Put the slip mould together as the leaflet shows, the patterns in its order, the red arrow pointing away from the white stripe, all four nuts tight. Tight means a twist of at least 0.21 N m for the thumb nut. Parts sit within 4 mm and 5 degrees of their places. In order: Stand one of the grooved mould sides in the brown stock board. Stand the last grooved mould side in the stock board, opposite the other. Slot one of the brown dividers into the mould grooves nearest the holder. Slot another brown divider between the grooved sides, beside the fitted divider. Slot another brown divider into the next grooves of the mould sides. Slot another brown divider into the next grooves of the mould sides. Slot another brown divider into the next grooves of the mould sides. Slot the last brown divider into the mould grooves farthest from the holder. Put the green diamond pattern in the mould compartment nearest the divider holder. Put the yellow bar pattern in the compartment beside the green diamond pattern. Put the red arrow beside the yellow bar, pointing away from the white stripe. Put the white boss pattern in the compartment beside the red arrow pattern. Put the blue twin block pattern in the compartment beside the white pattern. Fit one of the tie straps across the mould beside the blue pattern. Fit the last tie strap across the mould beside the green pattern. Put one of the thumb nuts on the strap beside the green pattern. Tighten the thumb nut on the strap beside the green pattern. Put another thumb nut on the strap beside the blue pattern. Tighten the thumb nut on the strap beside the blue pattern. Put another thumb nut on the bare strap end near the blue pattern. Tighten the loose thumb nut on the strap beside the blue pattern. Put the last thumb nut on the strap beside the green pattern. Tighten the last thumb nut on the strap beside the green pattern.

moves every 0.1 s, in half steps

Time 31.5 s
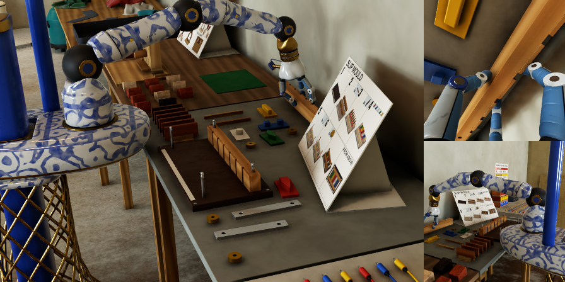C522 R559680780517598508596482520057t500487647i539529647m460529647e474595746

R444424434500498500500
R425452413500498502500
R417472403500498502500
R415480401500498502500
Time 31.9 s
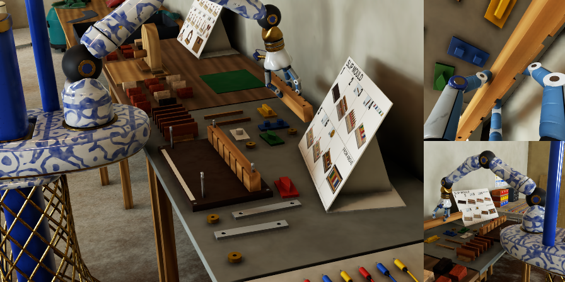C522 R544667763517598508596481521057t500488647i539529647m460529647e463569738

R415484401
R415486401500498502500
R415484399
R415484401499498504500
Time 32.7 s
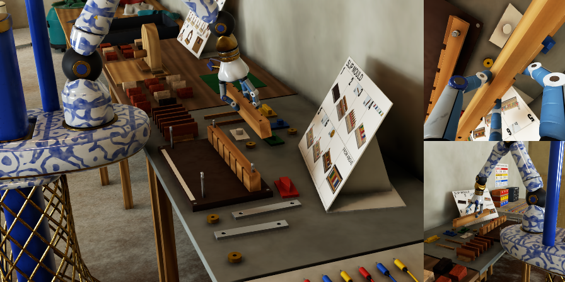C522 R509661722517598509595481524057t500488647i539529647m460529647e438544715

R417486401500498502500
R417484401
R417484403500498502500
R417486401
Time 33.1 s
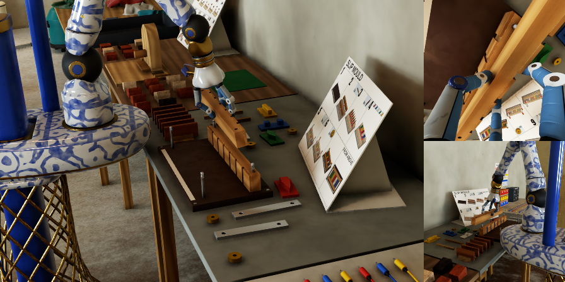C522 R491658701517598510595481526057t500488647i539529647m460529647e425539708

R419486401500498502500
R419488403500496502500
R424490410
R432496420
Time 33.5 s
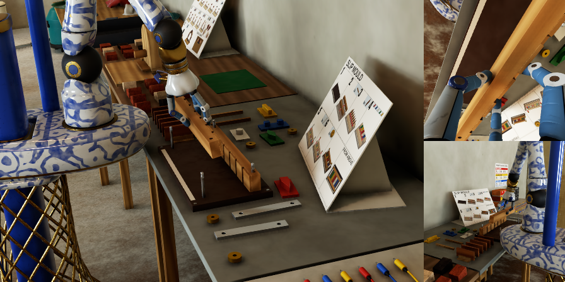C522 R475656681517598510594481528057t500488647i539529647m460529647e415537705

R456512446
R478526472
R493520491
R498506498
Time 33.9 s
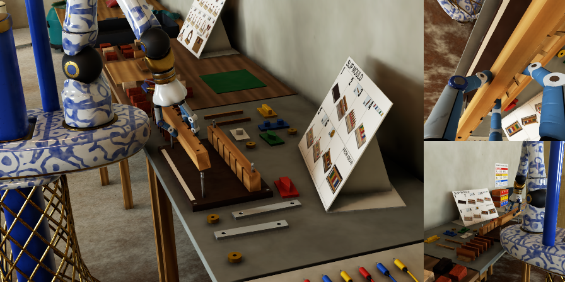C522 R469660674516598510594482528057t500488647i539529647m460529647e416538703

hold
hold
R506506501497500506500
R510512502494502511500
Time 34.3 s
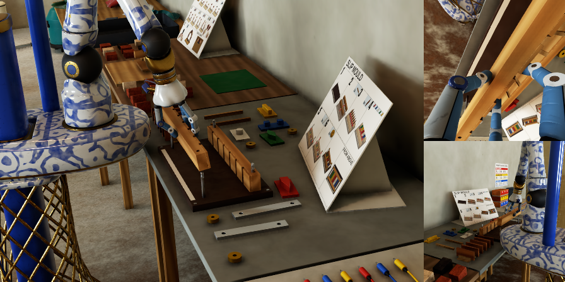C522 R469660674514599509595484528057t500488647i539529647m460529647e417538702

R510516502494502511500
R506518501495502507500
R502518500
R500516500
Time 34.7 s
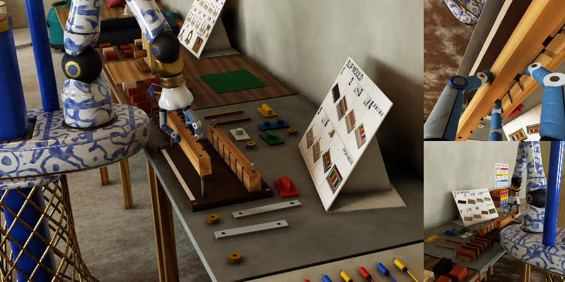C522 R470664674509599505596490527057t500489647i539529647m460529647e423539702

R500514500
hold
hold
hold
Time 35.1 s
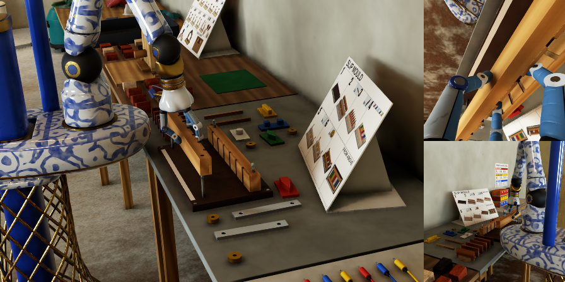C522 R470665674509599505596490527058t500489646i539530647m460530647e424540701

R498486500
R498468500
R494462499
R490466498
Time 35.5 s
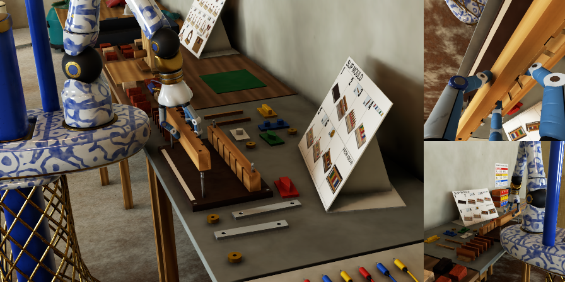C522 R470662674509599505596490527058t500488647i539529647m460530647e419538703

R492480497
hold
hold
hold
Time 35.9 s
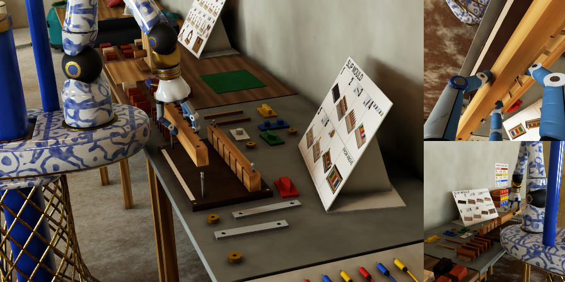C522 R469658674509599505596490527058t500488647i539529647m460530647e417538704

R502510502
R503522505502498500500
R503526505
R502522502
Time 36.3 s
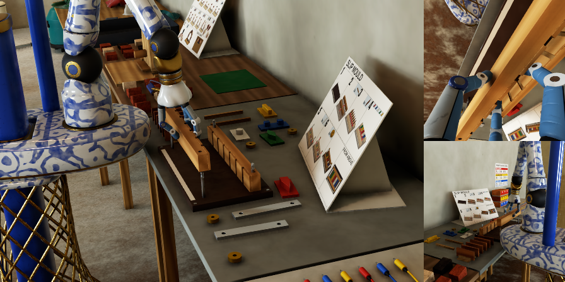C522 R469662674508599506596490528058t500488647i539529647m460530647e421539702

R500520502
R500518500
R500510500
hold
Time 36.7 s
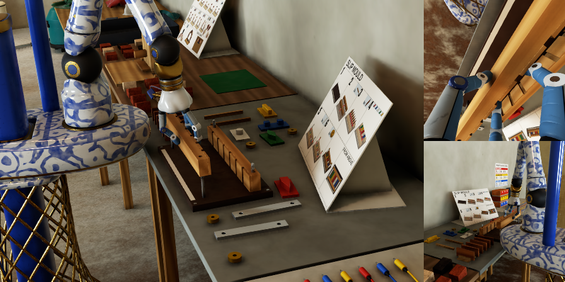C522 R469666674508599506596490528058t500488647i539530647m460529647e424540701

hold
hold
R500510500
R500520500
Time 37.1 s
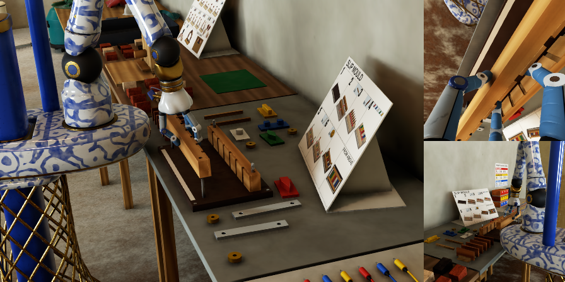C522 R469667674508599506596490528058t500488647i539529647m460529647e425540701

R500516500
hold
R498502502
hold
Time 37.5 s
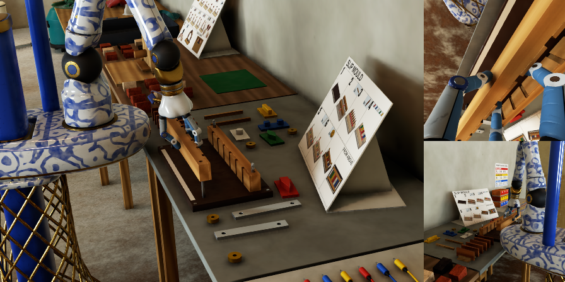C522 R469669674509599506596490528058t500489647i539530647m460530647e427541700

R500502500
R504498499
R509496497
hold
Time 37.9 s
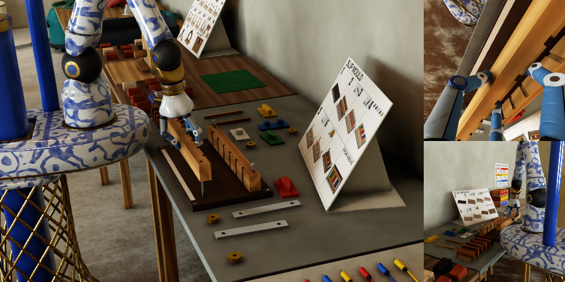C522 R470669674508599506596490528058t500488647i540529647m460529647e427541700

R504498499
R495498503
R487500508
R487498508
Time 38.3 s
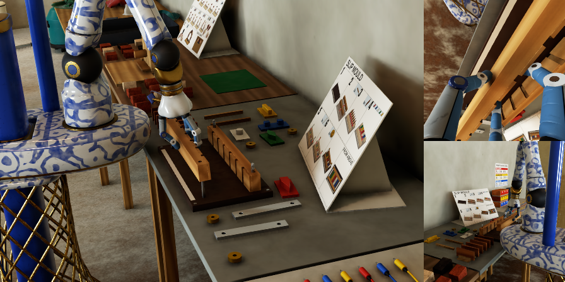C522 R469669675509599506596490528058t500489647i538530647m459530647e426541700

R493498505
R496498497
R500498490
hold
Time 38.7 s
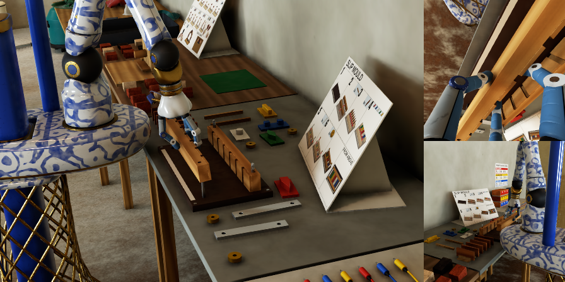C522 R469669674509599506595490528058t500489647i539530647m459530647e426541700

R501500496
R503500507
R508498513
R508498513
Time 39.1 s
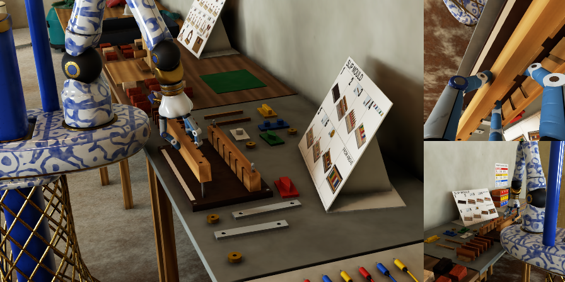C522 R470669675508599506596490528058t500488647i539529647m459529647e427541700

R505500507
R500502500
R497506495
hold
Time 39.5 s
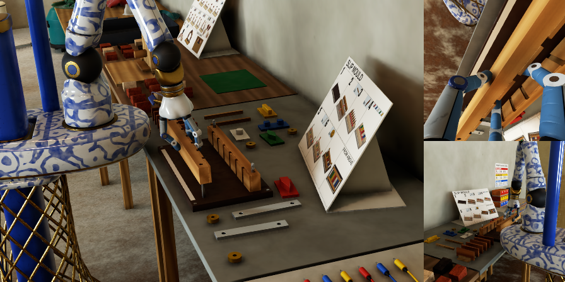C522 R470670675508599506596490528058t500488647i539529647m459529647e428541699

hold
hold
hold
hold
R500514500
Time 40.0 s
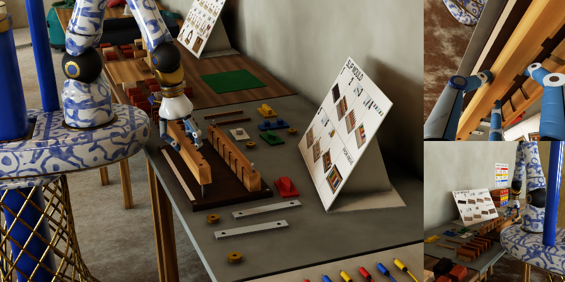C522 R470671675508599506595490528058t500488647i539529647m459529647e428541699

R498532500
R498536500
R498530500
R498526500
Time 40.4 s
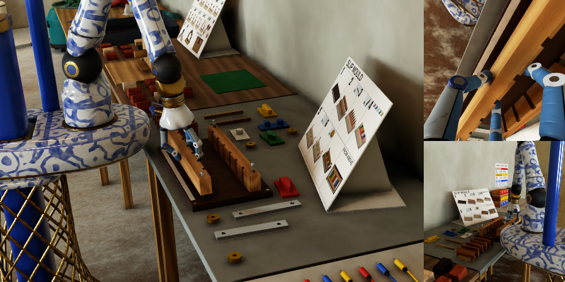C522 R469678674508599506596490528058t500488647i539529647m459529647e433544696

R498524500
R498514500
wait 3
Rt500506497i500496500m501496500
R500498502t500499500i500500501m501500500
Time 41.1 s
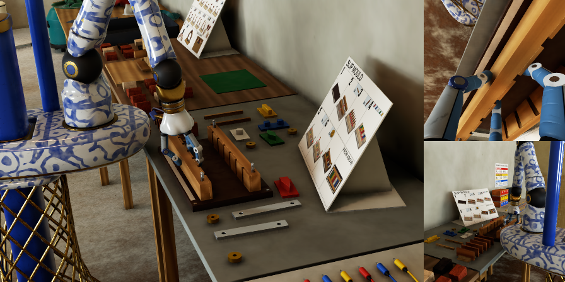C522 R469681674508599506596490528058t500488647i539529647m459529647e436546693

R504498503i501500500m499500500
R508498501t500499500i502500500m498500500
R512498502t500499500i502501500m497501500
R513498504t500498499i503502500m497502500
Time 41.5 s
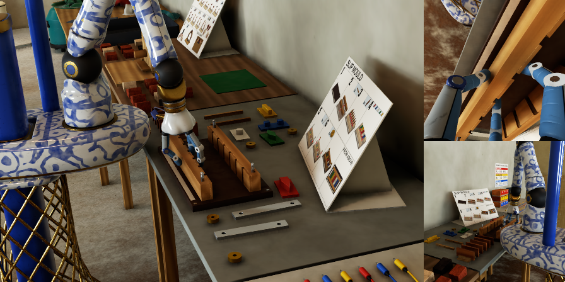C522 R470681675508599507596490528063t500484648i540530647m458530647e437546694

Rt500489499i508502500m491503500
Rt500479497i512502499m488503499
Rt500474496i509500499m491501499
Rt500480499i504499500m496499500
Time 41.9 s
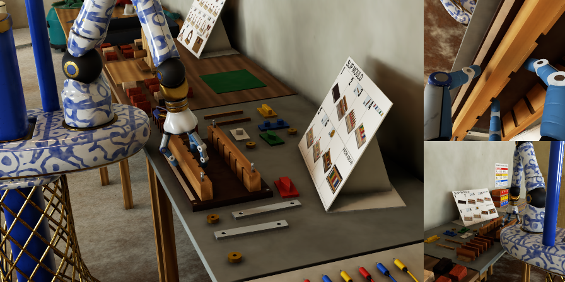C522 R472681675508599506596490528090t500463646i551532647m447533647e437546694

R500496500t500503501i499497500m501497500
R500478500i493494500m507495500
R500456502t500511501i491494500m509494500
R498430514498492500500t500504500i490494500m510494500
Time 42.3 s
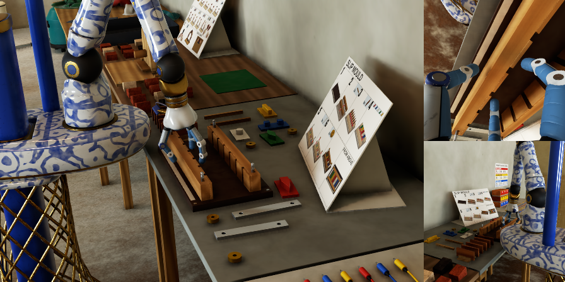C522 R472676675509599506595490528080t500465647i546527647m452528647e433544697

R497416532498480500500t500502500i490494500m510494500
R493432566496458501500i490494500m510494500
R490458596494440501500i490494500m510494500
R489480614491428503500i495497500m510494500
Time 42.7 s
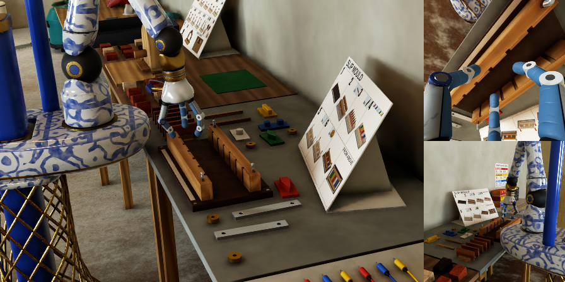C522 R471663685508600505587491548063t500467647i536521647m462522647e418538706

R487492617493424503500i495497500m505497500
R486498619495422503500i496498500m505497500
R486498619496422501500t500504499i495497499m504498499
R486498619496422501500t500500499i499499500m502499500
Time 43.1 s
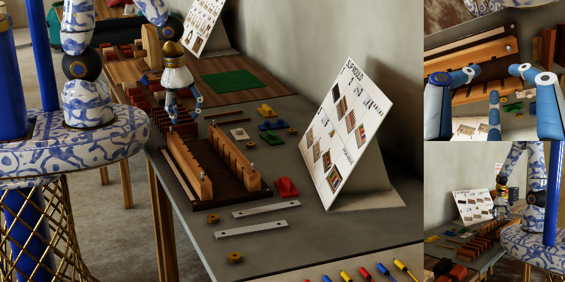C522 R468661713504600502544497590050t500468647i529517647m471517647e412537712

R486500621497422504500t500499500
R488502620497424504500
R489508616499428504500
R489532591499442504500
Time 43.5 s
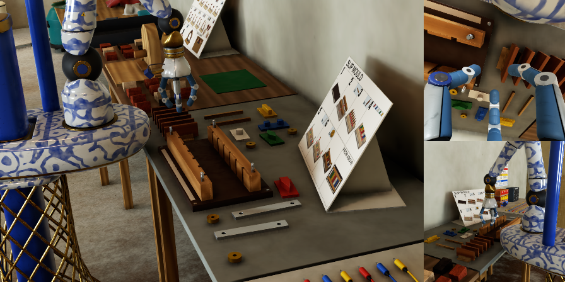C522 R465662737502600499491501600051t500467646i529517647m471517647e416537716

R492556561501460504500
R497558532502480502500
R498544512502492500500
R498524502
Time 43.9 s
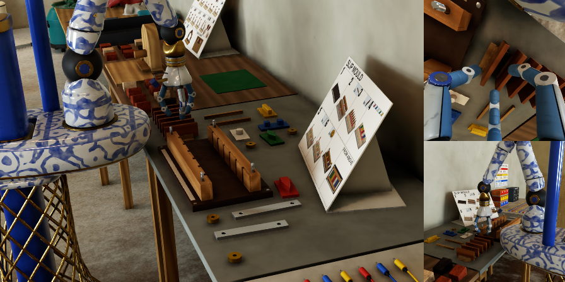C522 R464672746500600499472501596051t500467647i529517647m471517647e428541722

hold
hold
hold
Rt500501500i493496502m506496502
hold
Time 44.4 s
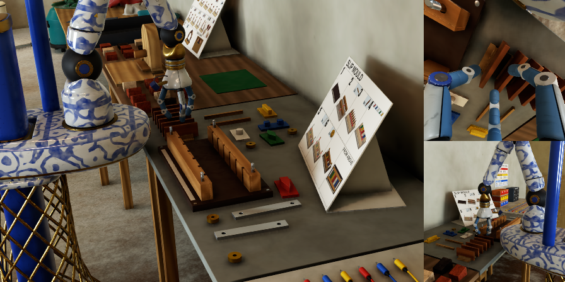C522 R464673746500600500472500596049t500467647i528516648m472516647e429541722

Ri492496501m508496501
Ri490494498m510494498
Ri491495498m510494498
hold
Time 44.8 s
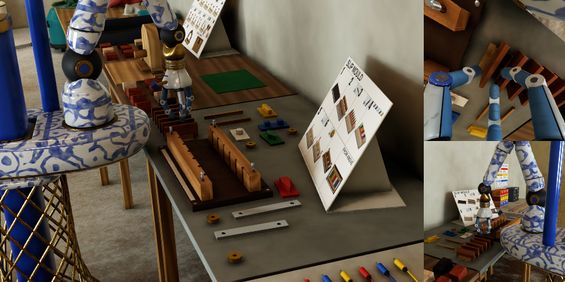C522 R464673746500600500472500596034t500468646i518511648m481511648e429541722

hold
hold
hold
R500514500
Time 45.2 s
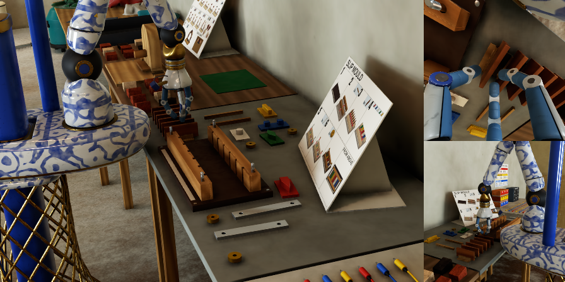C522 R464674746500600500472500596027t500468646i514508647m487508647e429541722

R500528502
R500538502502502500500
R498538502
R498530498
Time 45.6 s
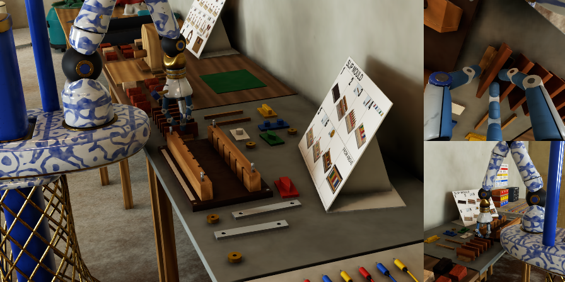C522 R464681746500600501472499596027t500468646i514508647m487507647e436544725

R501518496
R501508496
hold
R500500500
hold
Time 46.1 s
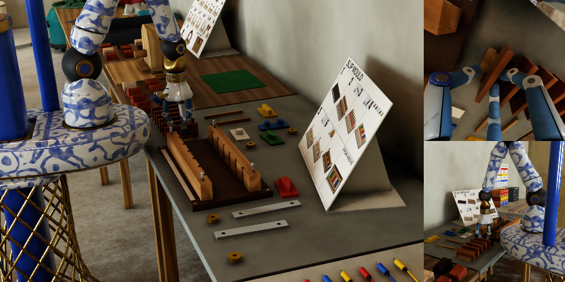C522 R464683746500600501473499596027t500468646i514508647m487507647e438546726

Rt500506501
hold
Rt500508500
Rt500509499
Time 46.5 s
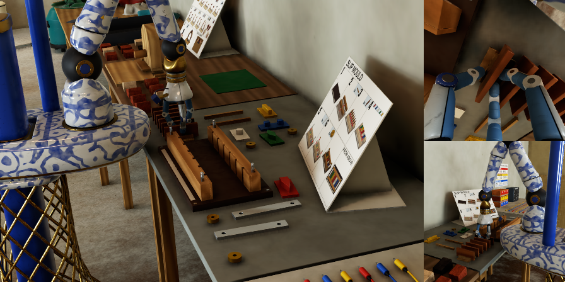C522 R464683746500600501473499596021t500475647i514508647m487507647e438546726

Rt500509498
Rt500509498
Rt500509498
Rt500509498
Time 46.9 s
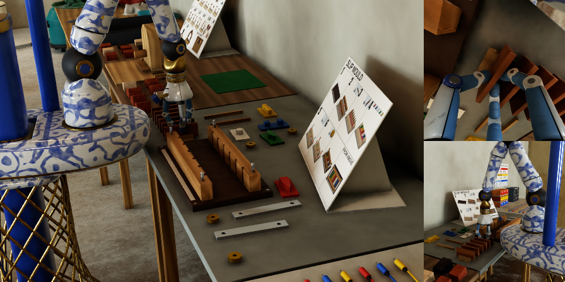C522 R464683746500600501473499596015t500485645i514509647m487508647e438546726

Rt500508498i499499500
Rt500509497i499497499
Rt500509497i499495499m500497499
Ri498493498m500494498
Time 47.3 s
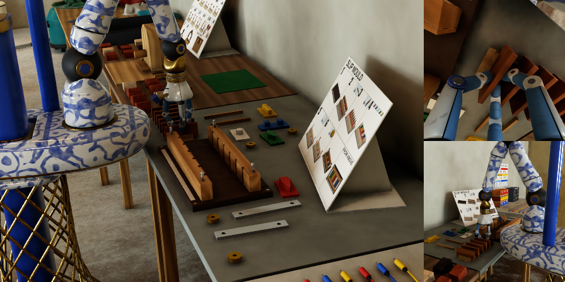C522 R464683746500600501473499596014t500488646i514510647m487510647e438546726

Ri498491497m500492498
R500496500i497490497m501492498
R500476500
R500450500e446476481
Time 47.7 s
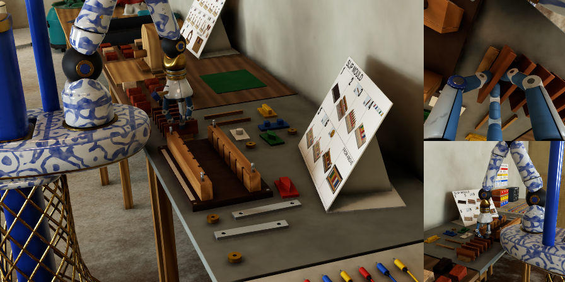C522 R464680746500600501473499596014t500487646i513508647m487509647e436545725

R500418498
R503396494
R513394470
R524404439
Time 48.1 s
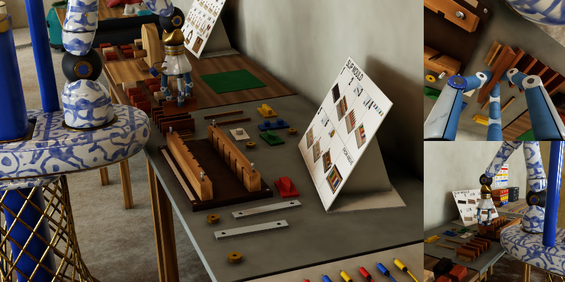C522 R465659742501600501473499596014t500487647i513508647m487509647e417538718

R537426413
R544448396
R547470388
R544492394
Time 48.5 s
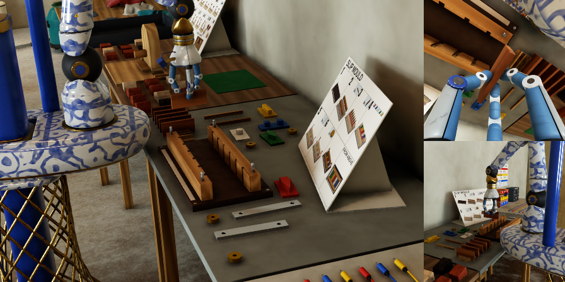C522 R474649720500600501473499596014t500487647i513508647m487509647e410537713

R528538428
R514576466
R504578488
R501554496
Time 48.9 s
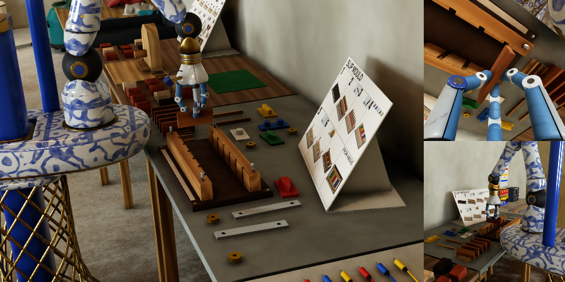C522 R477662713499600501473499596014t500487647i513508647m487509647e422539712

R498528498
hold
R500502500
hold
R500502500
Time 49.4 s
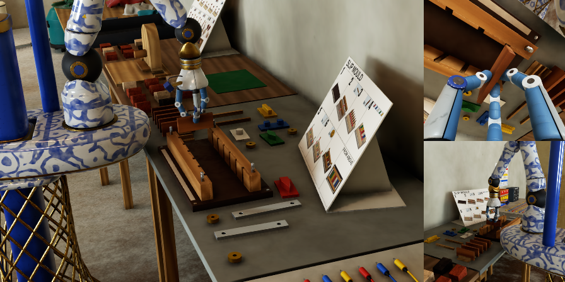C522 R477665713500600500473500596014t500487647i513508647m487509647e425540712

R500512502496502499500
R499524506496504499500
R501528506496504499500
R500524502
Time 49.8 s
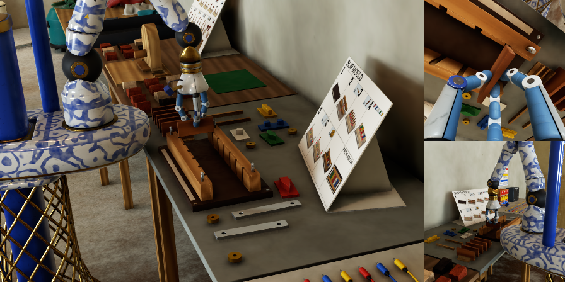C522 R477669714500600498475502597014t500487647i513508647m487509647e429541713

hold
R500504500
R500500500
hold
R500502498
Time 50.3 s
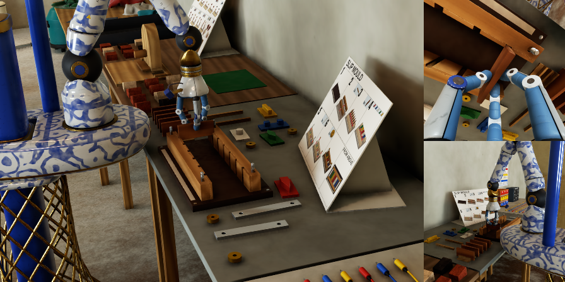C522 R477671714500600498475502597014t500487647i513508647m487509647e430541713

R500514498
R500528500
R500536500
R500534500
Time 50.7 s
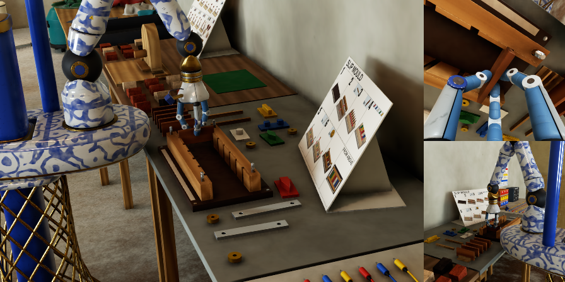C522 R477676714500600498475502597014t500487647i513508647m487509647e435543713

R500526500
R500520500
hold
hold
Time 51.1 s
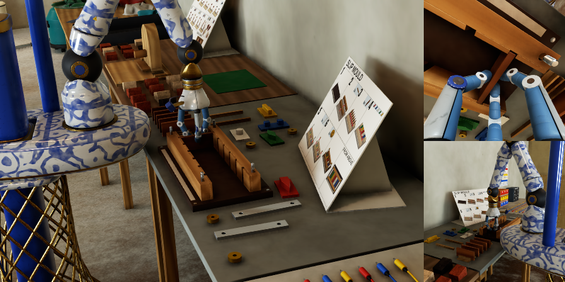C522 R477680714500600498475502597014t500487647i513508647m487509647e439545714

R498502500
hold
Rt500496499i500499500m500499500
Rm500498500
Rt500495499m500497500
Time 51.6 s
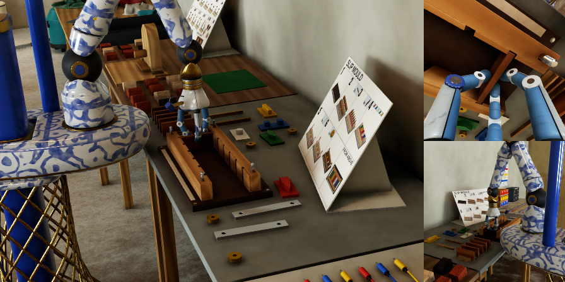C522 R477680714500600498475502597016t500484646i513508647m487509647e439545714

Rt500495499i501499499m500496500
Rt500494500m500496500
Rt500492501i501498499m500495499
Rt500491501m501495498
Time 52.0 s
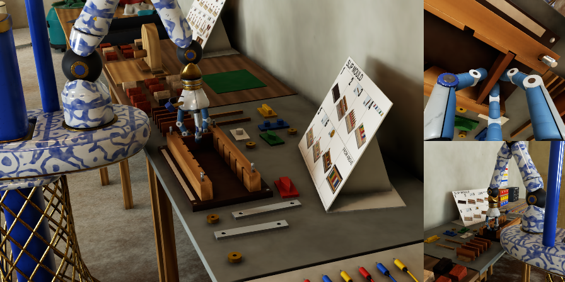C522 R477680714500600498475502597021t500477646i514508646m486508647e439545714

hold
hold
hold
hold
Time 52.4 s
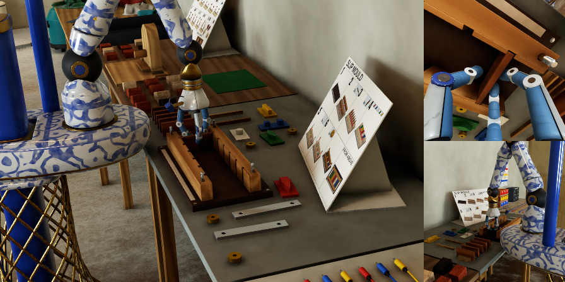C522 R477681714500600498475502597024t500470646i514507646m487507646e439546714

R500476498
R500454502
R492436523
R482434548502498500500t500498501i499501501m500502501
